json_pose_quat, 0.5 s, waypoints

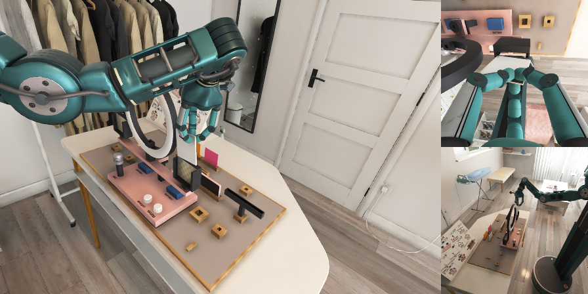R 456 -390 327, 4 14 -99, -84 -53 -11, 1, tips 0 -8 151, 6 4 152, -10 6 152. Base. Camera -12 -557 595, 84 17 -51, 26 -96 11
{"arm": {"position": [0.456, -0.390, 0.327], "rotation": [0.069, -0.873, 0.482, 0.015], "gripper": 0.001, "thumb": [0.000, -0.008, 0.151], "index": [0.006, 0.004, 0.152], "middle": [-0.010, 0.006, 0.152]}, "base": [0.000, 0.000, 0.000]}

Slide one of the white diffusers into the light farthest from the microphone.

{"arm": {"position": [0.458, -0.391, 0.316], "rotation": [0.076, -0.875, 0.477, 0.010], "gripper": 0.000, "thumb": [0.000, -0.001, 0.148], "index": [-0.004, -0.002, 0.146], "middle": [0.001, -0.001, 0.146]}}
